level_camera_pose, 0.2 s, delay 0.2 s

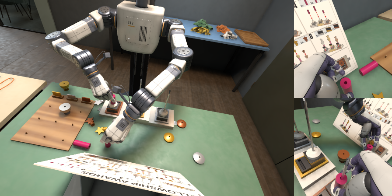R -114 522 522, 41 90 17, 38 1 -93, 16, tips 16 25 124, 15 67 126, 6 45 63, -10 43 56, -22 42 51. L -104 545 321, -42 89 18, 39 0 92, 26, tips 15 -18 124, 15 -75 126, 6 -43 75, -10 -40 66, -22 -39 59. Base. Camera 1417, 8 69 72, 99 -12 0
R471631381541590517538501407016t500500500i500500500m500500500r500500500l500500500 L474636330458589518539500592026t500500500i500500500m500500500r500500500l500500500 B500500500

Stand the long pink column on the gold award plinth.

R471627381541590517538501407024t500495500i500506500m500498510r500498507l500497505 L474639330458589518539500592016t500493500i500508499
